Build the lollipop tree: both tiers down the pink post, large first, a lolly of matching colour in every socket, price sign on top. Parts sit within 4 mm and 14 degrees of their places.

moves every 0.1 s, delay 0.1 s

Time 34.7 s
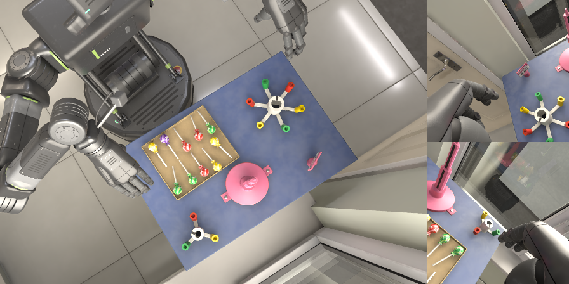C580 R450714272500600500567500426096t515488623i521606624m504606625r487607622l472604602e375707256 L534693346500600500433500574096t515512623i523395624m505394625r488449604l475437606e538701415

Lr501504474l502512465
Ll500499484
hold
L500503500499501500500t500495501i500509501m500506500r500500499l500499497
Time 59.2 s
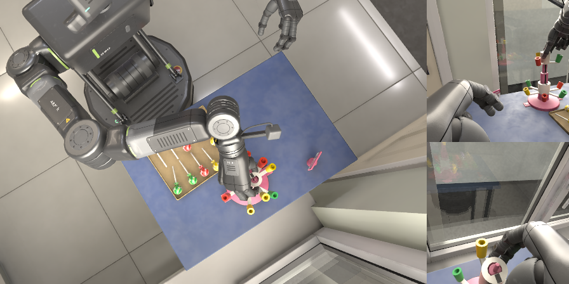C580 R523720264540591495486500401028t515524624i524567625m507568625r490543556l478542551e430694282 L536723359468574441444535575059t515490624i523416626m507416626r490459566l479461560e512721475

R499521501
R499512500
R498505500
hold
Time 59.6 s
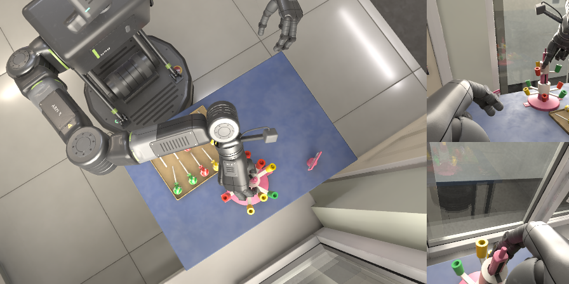C580 R523728264540591495486500401028t515524624i524567625m507568625r490543556l478542551e430699279 L536723359468574441444535575059t515490624i523416626m507416626r490459566l479461560e512721475

hold
hold
Rt501511498i499494499m500495499
Rt499500500i500500501m500500501
Rt500499500i500501500m500501500
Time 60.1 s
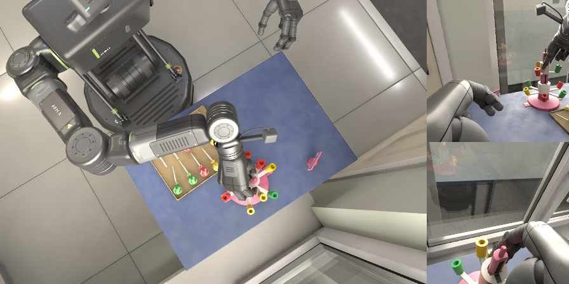C580 R523728264540591495486500401030t515523624i524568626m507568626r490543556l478542551e430699279 L536723359468574441444535575059t515490624i523416626m507416626r490459566l479461560e512721475

Rt500499500i500501500m500502500
Rt500499499i500502499m500502499
Rt500498500i500503500m500503500
Rt500493500i500508500m500508500r500500503l501498502
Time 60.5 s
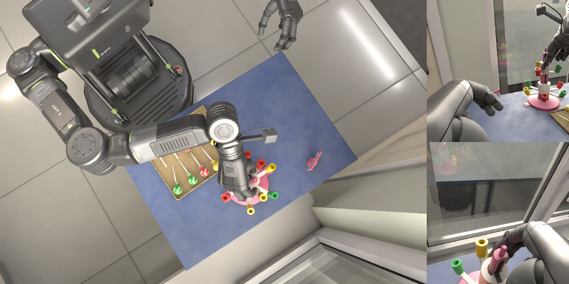C580 R523729264540591495486500401035t515521624i524571626m507571625r490543556l478542551e430699279 L536723358468574441444535575059t515490624i523416626m507416626r490459566l479461560e512721475

Rt500495500m500507500r500499504l500499502
Rr500497504l501498506
Rr500498505l500500504
Ri499500500r500499505l500499502
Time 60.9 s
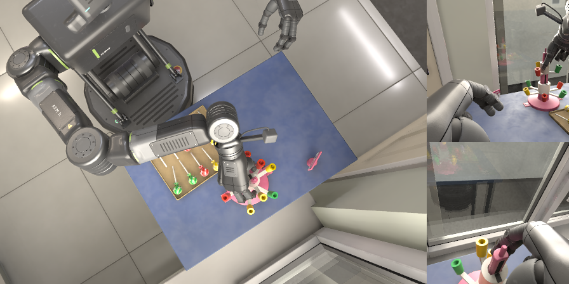C580 R523728264540591495486500401046t515516624i524577626m507578625r490540560l479540555e430699279 L536723359468574441444535575059t515490624i523416626m507416626r490459566l479461560e512721475

Rr500501503l500500502
Rr500500502
Rr500500502
Rl500500501
R498498501 L498499499t500497500i500502500m500503500
R493493501l501500501 L494501493500501498500t500492500i500507500m500509500
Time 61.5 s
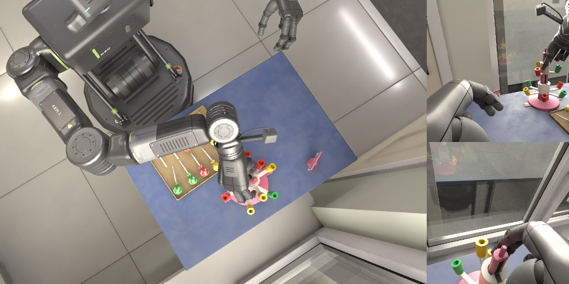C580 R523728264540591495486500401046t515516624i523577626m507578625r490540566l478540558e430699279 L536723359468574441444535575059t515490624i523416626m507416626r490459566l479461560e512721475

R487486502 L490504484500503496500t500488500i500511500m500512500
R477478503l501499501 L483508472500505493500t500498500i500501500m500502500
R468473503499499500500 L478511462500507491500t500491499i500504499m500504499r500500499l500499499
R457476501498495498500 L474513455500508489500t500498500i500504500r500500501l500499500
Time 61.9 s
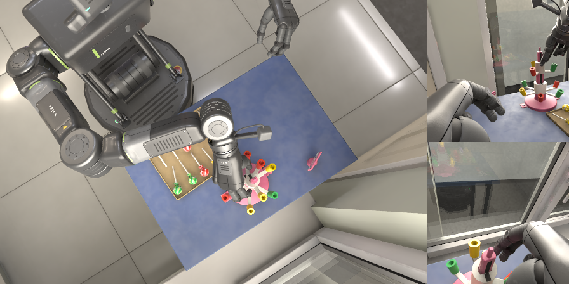C580 R517722265540591495486500401046t515516624i523577626m507578625r490540566l479539559e423695275 L532726350470576443450539577043t515482625i523423626m507424626r490459566l479461560e519721468

R449484498498490495500 L472514452501509488500t500497500m500504500r500500501
R444491496497488494500 L471514451504509487500t500495499i500503499m500504499r500501500l501500500
R443493496496487494500 L471514450506510487500t500499500i500501500m500501500e535506442
R443494497496486494500 L473515451508510488500e531503436
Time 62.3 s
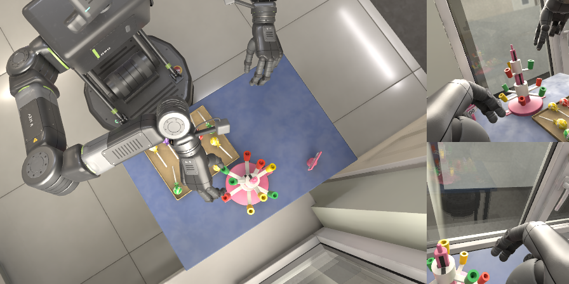C580 R499716265546589496497497400046t515516624i523577626m507578625r490540566l479539560e406695265 L522732333476582448465543583033t515477624i523429625m507429625r490460566l479460559e529724454

R443494497496485494500 L474516451510510488500e526501430
R443494496496485495500 L473516450510510488500r500499501e520499427
R443494496496484496500 L472517450510511487500
R443494496496484496500 L472519451509511487500
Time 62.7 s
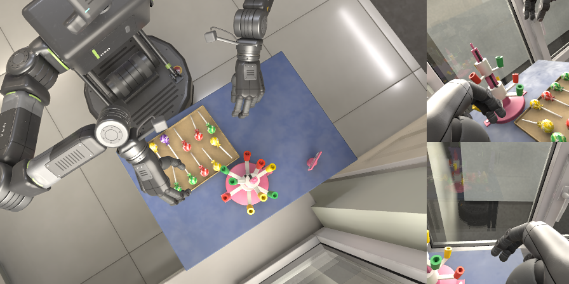C580 R474714263554584501519489402046t515516624i523577626m507578625r490540566l479539560e370703258 L511740311485592464488534593033t515477624i523429626m507429625r490460566l479461559e541724419

R444492497496484496500 L473519451508510487500
R444492497495484497500 L473521453506510487500
R445492497495484497500 L473521454505510487500e489497438
R445491497496484496500 L475521457505510488500e485496443
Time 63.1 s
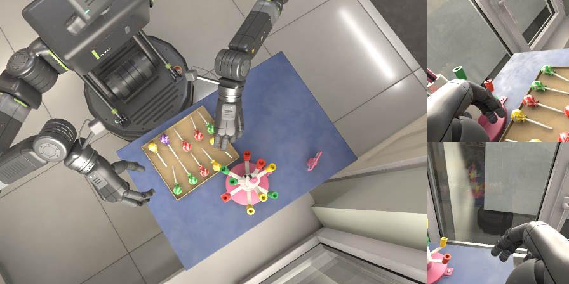C580 R454712262557582508537482409046t515516624i523577626m507578625r490540566l479539560e348710261 L502747294496597475505525597033t515477624i523429626m507429625r490459567l479461559e541723398

R445491497496484495500 L478518461504509489500e483497450
R446492497496484494500 L483514471503507492500e485499463
R447492497496484494500 L489509481502505495500
R450491497497484495500 L496503491
